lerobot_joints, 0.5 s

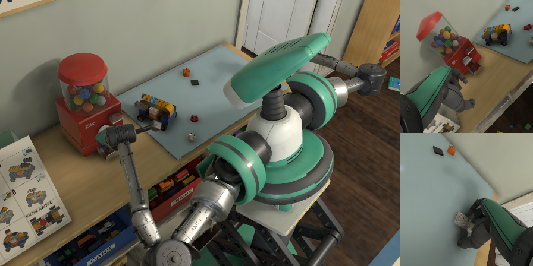R joints 113 115 -106 122 79 -48 5, 421 -459 5, 1 0 -100, 100 7 1, 24, tips 16 20 106, 16 74 108, 6 44 74, -10 40 66, -21 39 59. L joints 120 107 -78 133 102 -75 6, 395 334 180, 0 -1 -100, -93 38 -1, 29, tips 15 -17 124, 15 -77 125, 6 -44 74, -10 -41 66, -22 -39 60. Torso joints 147. Base. Camera -280 829 1140, 42 -55 -72, -75 -66 6
{"right_j1.pos": 113.5, "right_j2.pos": 115.0, "right_j3.pos": -105.8, "right_j4.pos": 122.2, "right_j5.pos": 79.3, "right_j6.pos": -47.9, "right_j7.pos": 5.2, "right_grip.pos": 25, "right_thumb_x.pos": 16.4, "right_thumb_y.pos": 19.5, "right_thumb_z.pos": 106.2, "right_index_x.pos": 16.5, "right_index_y.pos": 73.7, "right_index_z.pos": 107.5, "right_middle_x.pos": 6.3, "right_middle_y.pos": 43.6, "right_middle_z.pos": 74.0, "right_ring_x.pos": -9.7, "right_ring_y.pos": 40.1, "right_ring_z.pos": 66.1, "right_little_x.pos": -21.5, "right_little_y.pos": 39.2, "right_little_z.pos": 59.3, "left_j1.pos": 120.1, "left_j2.pos": 107.2, "left_j3.pos": -78.1, "left_j4.pos": 133.5, "left_j5.pos": 101.6, "left_j6.pos": -75.0, "left_j7.pos": 6.5, "left_grip.pos": 30, "left_thumb_x.pos": 14.6, "left_thumb_y.pos": -16.6, "left_thumb_z.pos": 124.2, "left_index_x.pos": 14.9, "left_index_y.pos": -77.3, "left_index_z.pos": 125.4, "left_middle_x.pos": 6.1, "left_middle_y.pos": -43.7, "left_middle_z.pos": 73.9, "left_ring_x.pos": -10.1, "left_ring_y.pos": -40.5, "left_ring_z.pos": 65.7, "left_little_x.pos": -21.6, "left_little_y.pos": -39.3, "left_little_z.pos": 59.8, "t1.pos": 147.5, "forward.pos": 0.0, "left.pos": 0.0, "turn_left.pos": 0.0}

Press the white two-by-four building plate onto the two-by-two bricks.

{"right_j1.pos": 113.0, "right_j2.pos": 114.9, "right_j3.pos": -105.7, "right_j4.pos": 122.1, "right_j5.pos": 79.4, "right_j6.pos": -47.9, "right_j7.pos": 5.2, "right_grip.pos": 17, "right_thumb_x.pos": 16.4, "right_thumb_y.pos": 23.2, "right_thumb_z.pos": 106.2, "right_index_x.pos": 17.8, "right_index_y.pos": 67.0, "right_index_z.pos": 107.9, "right_middle_x.pos": 6.4, "right_middle_y.pos": 42.8, "right_middle_z.pos": 74.1, "right_ring_x.pos": -9.7, "right_ring_y.pos": 39.9, "right_ring_z.pos": 66.8, "right_little_x.pos": -21.1, "right_little_y.pos": 39.7, "right_little_z.pos": 59.5, "left_j1.pos": 120.4, "left_j2.pos": 107.0, "left_j3.pos": -77.8, "left_j4.pos": 133.5, "left_j5.pos": 101.9, "left_j6.pos": -75.5, "left_j7.pos": 6.7, "left_grip.pos": 30, "left_thumb_x.pos": 14.7, "left_thumb_y.pos": -16.7, "left_thumb_z.pos": 124.2, "left_index_x.pos": 15.0, "left_index_y.pos": -76.7, "left_index_z.pos": 125.4, "left_middle_x.pos": 6.6, "left_middle_y.pos": -43.2, "left_middle_z.pos": 74.3, "left_ring_x.pos": -10.1, "left_ring_y.pos": -40.6, "left_ring_z.pos": 65.8, "left_little_x.pos": -21.0, "left_little_y.pos": -39.5, "left_little_z.pos": 59.3, "t1.pos": 144.4, "forward.pos": -0.2, "left.pos": -0.2, "turn_left.pos": 0.0}
